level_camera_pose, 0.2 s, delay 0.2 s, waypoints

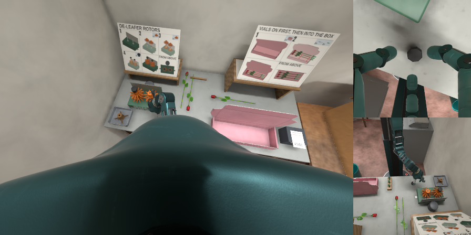R -125 737 339, -3 100 7, 97 5 -24, 52, tips 0 -34 152, 29 17 153, -30 17 152. Base. Camera 863, 0 93 38, 100 0 0
R469684335497600507597505476052t500500500i500500500m500500500 B500500500

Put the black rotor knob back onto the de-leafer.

R472697327500600500598500481051m498501500
